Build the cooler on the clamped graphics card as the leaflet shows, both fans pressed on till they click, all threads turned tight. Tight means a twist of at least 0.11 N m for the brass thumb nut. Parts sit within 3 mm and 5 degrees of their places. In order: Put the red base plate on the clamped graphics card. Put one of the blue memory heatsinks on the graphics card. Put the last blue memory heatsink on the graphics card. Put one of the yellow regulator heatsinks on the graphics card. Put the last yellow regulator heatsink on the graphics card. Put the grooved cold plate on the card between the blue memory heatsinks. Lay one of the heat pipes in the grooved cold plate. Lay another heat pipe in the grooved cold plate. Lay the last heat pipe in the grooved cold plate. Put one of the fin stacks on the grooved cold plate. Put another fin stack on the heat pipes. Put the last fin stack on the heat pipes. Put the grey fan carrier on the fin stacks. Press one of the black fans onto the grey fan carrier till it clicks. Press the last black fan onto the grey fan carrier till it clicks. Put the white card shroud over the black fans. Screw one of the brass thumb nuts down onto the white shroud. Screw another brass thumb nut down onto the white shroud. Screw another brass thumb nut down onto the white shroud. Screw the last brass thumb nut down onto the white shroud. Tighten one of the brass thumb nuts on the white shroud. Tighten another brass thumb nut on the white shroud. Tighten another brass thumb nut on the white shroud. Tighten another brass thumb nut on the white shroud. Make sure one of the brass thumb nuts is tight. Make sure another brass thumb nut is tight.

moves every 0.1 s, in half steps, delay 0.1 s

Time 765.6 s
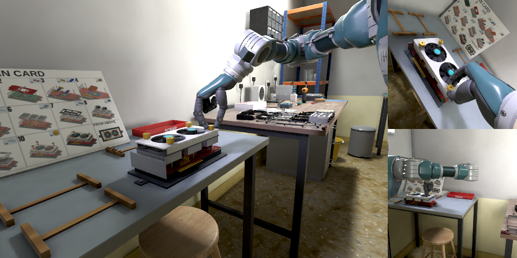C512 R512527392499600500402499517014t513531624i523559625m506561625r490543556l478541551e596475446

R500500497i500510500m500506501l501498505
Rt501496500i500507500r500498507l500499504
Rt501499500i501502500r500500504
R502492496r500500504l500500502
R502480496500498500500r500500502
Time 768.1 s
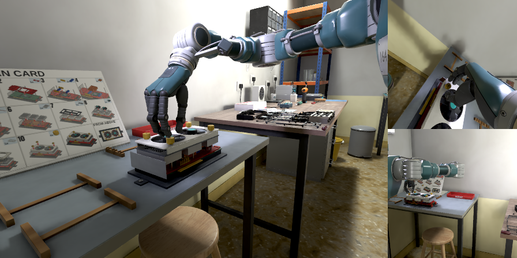C512 R488525362500600500446500416027t515525624i524568625m506567626r490540566l478539559e560477435

R499512496501488502500
R502506499
hold
hold
hold
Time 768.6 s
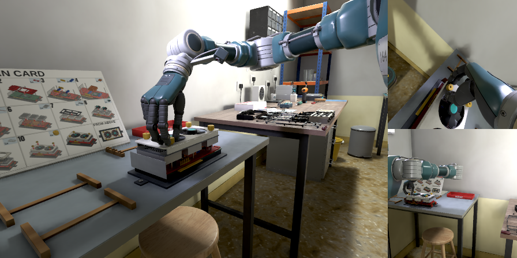C512 R487527361500600500453500412027t515525624i524568625m506567626r490540566l478539559e560478435

R495498488t500501500m500499499
R493498480t501507499i499497500m500496499r500500499l501501499
R499498474498500501500t500502500i500499500m500499500r500501500l501500500
R509500476t501509498i499496499m500496499r500500498l500500499
R509500468t501503500i500501500m501502500r500500501l500500501
R500500460t502505500
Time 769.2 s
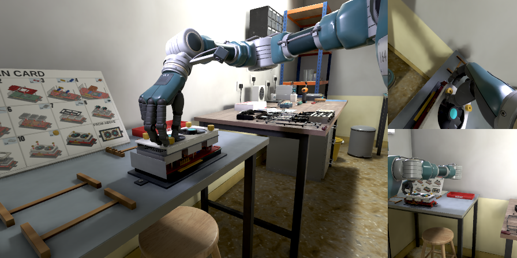C512 R488527358499600500452499412027t514523624i523565625m506564625r490540565l479539559e558478433

R479500467m500503501r500500501
R464498486t499506499
R468500512t498504499
R481500527t499501500
R501500531t499498500
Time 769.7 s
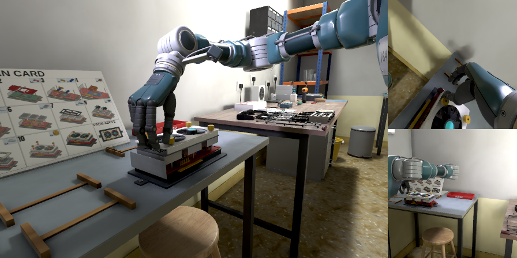C512 R482527354499600499453499412023t515530624i523567625m506567625r490540566l479539560e553479430

R515498524
R525500513t500492501
R528500502t502490502
R529500491t505490502
R527500479t508493502
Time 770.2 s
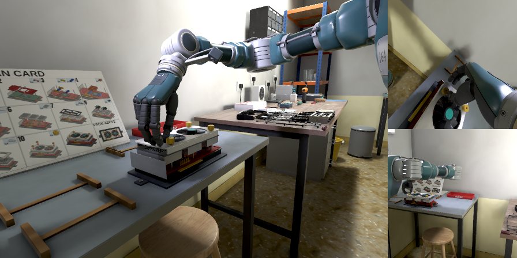C512 R485527359499600499452499412027t509525624i523567625m506567625r490540566l479539560e558479433

R514500467t508499501
R498500462t505502500
R479500473t501504500
R467500489t498504499
R468498512t497504499
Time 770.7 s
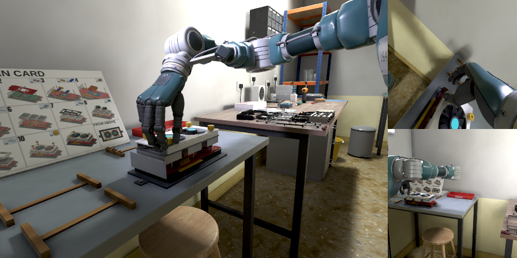C512 R485527353499600499452499412029t520523625i523567625m506567625r490540566l479539560e554480430

R478498527t493503499
R498500534t493500500
R514502528t494496501
R526502517t494492502
R528500508502500499500t496487502
